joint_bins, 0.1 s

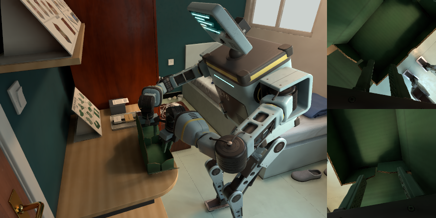R joints 86 25 -67 91 63 -98 -30, 522 -120 834, 2 1 -100, 100 -2 2, 60. L joints 97 26 -85 108 64 -83 19, 475 48 858, 19 -12 -97, -87 -48 -11, 29. Torso joints 419. Base. Camera 709 795 1517, -25 -84 -49, -95 31 -3

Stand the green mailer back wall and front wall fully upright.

128 128 128 128 128 128 128 139 125 131 129 131 120 129 141 67 128 128 128 128
